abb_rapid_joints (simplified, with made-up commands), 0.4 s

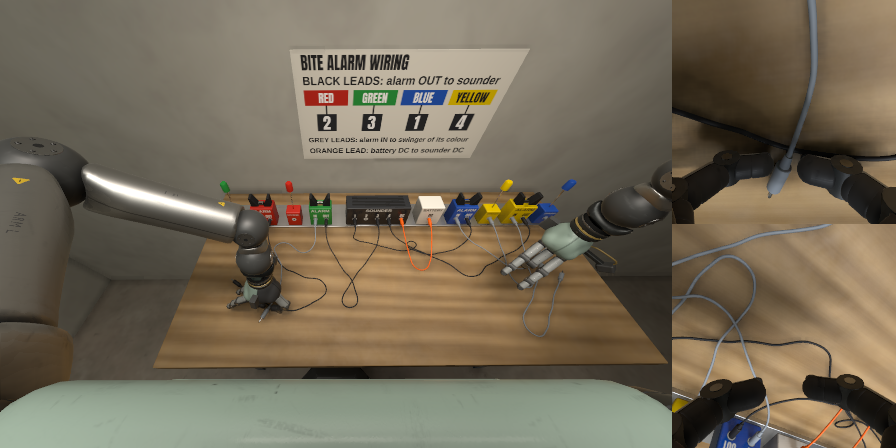R joints 106 88 -111 101 -78 6 -27, 430 -515 127, 10 14 -99, -64 76 5, 24, tips 0 -22 129, 23 102 130, 0 20 130, -23 103 129. L joints 94 34 -127 123 -64 -6 -107, 338 194 3, -16 8 -98, -21 -98 -5, 15, tips 0 18 128, 23 -100 131, 0 -15 130, -23 -102 129. Torso joints 792. Base. Head 0 52. Camera 130 -2 661, 62 0 -79, 0 -100 0
T_ROB_R: MoveAbsJ [106.2,87.6,-110.7,100.7,-78.0,6.4,-26.5], v10, fine, tool0;
T_ROB_R: g_MoveTo 24.1;
T_ROB_R: Set_thumb [0.0,-21.6,128.6];
T_ROB_R: Set_index [23.0,102.1,129.5];
T_ROB_R: Set_middle [0.0,20.2,130.5];
T_ROB_R: Set_ring [-23.0,102.7,129.1];
T_ROB_L: MoveAbsJ [93.8,33.9,-126.6,122.7,-64.2,-6.5,-107.4], v10, fine, tool0;
T_ROB_L: g_MoveTo 15.1;
T_ROB_L: Set_thumb [0.0,18.2,128.1];
T_ROB_L: Set_index [23.0,-100.3,131.3];
T_ROB_L: Set_middle [0.0,-14.6,129.6];
T_ROB_L: Set_ring [-23.0,-102.2,129.3];
Set_torso [791.6];
Set_base [0.0,0.0,0.0];
Set_head [-0.1,51.7];

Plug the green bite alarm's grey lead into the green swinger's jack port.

T_ROB_R: MoveAbsJ [106.2,87.6,-110.7,100.7,-78.1,6.4,-26.5], v10, fine, tool0;
T_ROB_R: Set_thumb [0.0,-21.5,128.6];
T_ROB_R: Set_index [23.0,102.0,129.6];
T_ROB_R: Set_middle [0.0,20.1,130.6];
T_ROB_R: Set_ring [-23.0,102.8,129.3];
T_ROB_L: MoveAbsJ [93.5,33.8,-126.8,122.4,-64.0,-6.8,-107.6], v10, fine, tool0;
T_ROB_L: g_MoveTo 18.6;
T_ROB_L: Set_thumb [0.0,18.7,129.1];
T_ROB_L: Set_index [23.0,-102.3,129.2];
T_ROB_L: Set_middle [0.0,-17.2,130.6];
T_ROB_L: Set_ring [-23.0,-102.9,129.0];
Set_base [-0.1,0.0,0.0];
Set_head [-0.2,51.8];
